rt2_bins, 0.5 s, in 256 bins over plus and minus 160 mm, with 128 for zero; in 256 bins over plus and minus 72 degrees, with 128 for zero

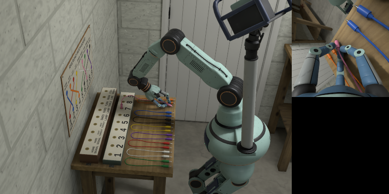R 295 -207 20, -70 -7 -71, 71 7 -70, 8, tips 0 -23 150, 6 4 146, -6 3 146. Base. Camera 269 1469 1239, 7 -82 -57, -100 -9 2

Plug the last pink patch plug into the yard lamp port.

0 128 128 147 128 128 128 255 128 139 124 127 126 128 128 127 128 128 128 128
